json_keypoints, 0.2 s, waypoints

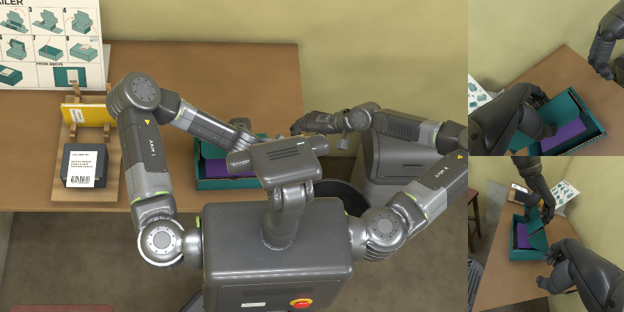R 408 -164 952, -10 18 -98, 53 84 10, 32, tips 15 23 124, 21 70 125, 4 70 125, -12 71 122, -27 73 109. L 417 7 955, 4 -5 -100, -100 0 -4, 50, tips 16 -15 125, 21 -80 126, 4 -80 125, -12 -79 122, -27 -77 109. Base. Camera -437 170 2420, 48 -8 -87, -7 -100 5
{"right": {"points": [419.5, -185.8, 1069.6, 394.2, -185.8, 949.4, 421.5, -142.0, 954.9], "thumb": [14.7, 23.2, 124.4], "index": [20.8, 70.1, 125.2], "middle": [4.0, 70.0, 125.0], "ring": [-12.4, 70.8, 121.6], "little": [-27.3, 73.0, 109.3]}, "left": {"points": [412.4, 13.0, 1074.6, 381.9, 6.8, 953.6, 451.9, 6.9, 956.2], "thumb": [16.1, -14.7, 124.6], "index": [21.0, -79.6, 125.6], "middle": [4.2, -79.9, 125.4], "ring": [-12.5, -78.9, 122.2], "little": [-27.0, -76.8, 109.2]}, "base": [0.0, 0.0, 0.000]}

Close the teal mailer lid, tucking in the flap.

{"right": {"points": [419.0, -186.3, 1069.4, 393.8, -186.3, 949.2, 421.2, -142.6, 954.7], "thumb": [14.5, 23.2, 124.4], "middle": [4.1, 70.1, 125.0], "little": [-27.4, 73.4, 109.3]}, "left": {"points": [395.6, 11.5, 1063.0, 382.1, 5.4, 940.8, 436.5, 5.5, 947.1], "thumb": [17.0, -19.7, 123.6], "index": [21.0, -78.3, 125.6], "middle": [4.7, -78.0, 125.8], "ring": [-12.4, -78.3, 122.1], "little": [-27.0, -77.3, 109.2]}, "base": [-0.2, 0.1, 0.000]}
